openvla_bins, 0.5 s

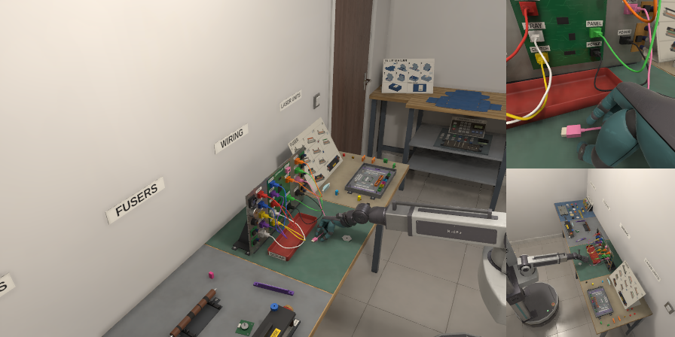R 294 299 1722, -51 83 21, -35 -43 83, 12, tips 12 25 122, 15 68 123, 7 36 86, -9 32 78, -18 32 70. Base. Camera 1964, -6 -88 -47

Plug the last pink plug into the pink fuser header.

119 135 127 124 103 123 40 130 130 128 128 128 128 128 128 128 128 128 128 128 128 128 128 128 128
